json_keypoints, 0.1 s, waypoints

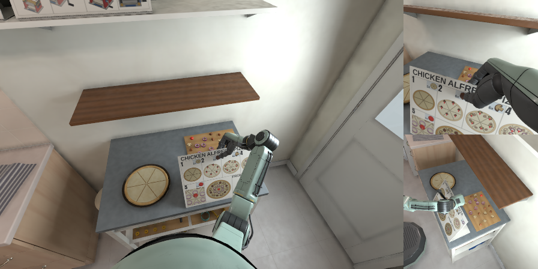R 603 -248 248, 1 50 -87, 100 -4 -1, 2, tips 20 41 148, 27 62 149, 5 61 148, -16 58 146. Base. Head -15 47. Camera 108 -21 951, 66 -18 -73, -26 -97 0
{"arm": {"points": [601.5, -308.1, 352.4, 592.3, -248.0, 248.3, 613.8, -248.9, 248.2], "thumb": [19.7, 40.8, 148.0], "index": [26.8, 61.5, 149.4], "middle": [5.2, 61.5, 147.8], "ring": [-16.0, 58.3, 145.7]}, "base": [0.0, 0.0, 0.000], "head": [-0.260, 0.815]}

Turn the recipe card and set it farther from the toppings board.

{"arm": {"points": [535.5, -306.1, 378.8, 527.9, -245.9, 274.8, 547.9, -246.7, 274.8], "thumb": [21.5, 57.2, 142.7], "index": [26.8, 49.5, 145.4], "middle": [5.2, 62.1, 147.8], "ring": [-16.0, 58.2, 145.7]}}
